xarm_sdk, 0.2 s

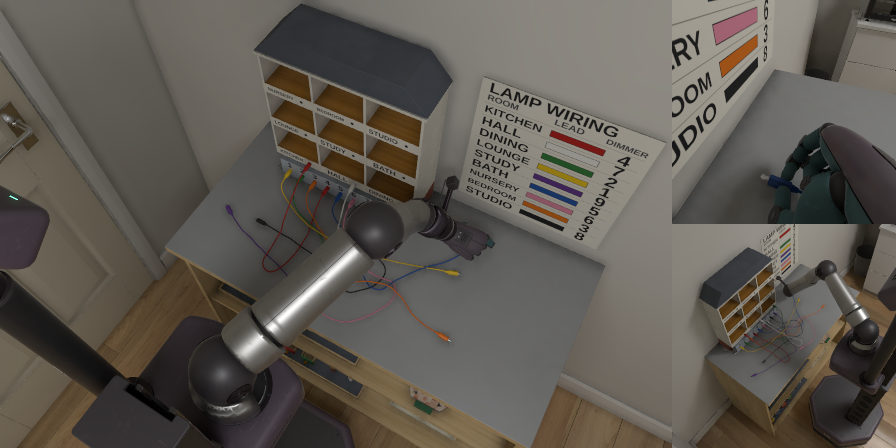R 704 -233 25, 50 -2 -87, -5 -100 0, 0, tips 18 35 105, 19 56 107, 7 45 63, -10 43 56, -22 41 51. Base. Camera -88 -370 1327, 43 30 -85, 51 -86 -5
arm.set_servo_cartesian([703.6, -232.6, 25.3, 179.9, -29.9, -2.7])
arm.set_gripper_position(4)
arm.move_thumb(17.8, 35.1, 105.5)
arm.move_index(18.6, 56.5, 107.4)
arm.move_middle(6.7, 44.6, 63.0)
arm.move_ring(-10.1, 43.2, 55.7)
arm.move_little(-21.9, 41.5, 50.6)
base.move(0.0, 0.0, 0.0)

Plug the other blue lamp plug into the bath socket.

arm.set_servo_cartesian([703.9, -231.9, 26.0, 179.9, -30.0, -2.7])
arm.set_gripper_position(0)
arm.move_thumb(18.9, 41.9, 102.3)
arm.move_index(20.1, 48.8, 103.0)
arm.move_middle(6.7, 44.6, 62.9)
arm.move_ring(-10.2, 43.4, 55.6)
arm.move_little(-21.5, 41.5, 50.5)
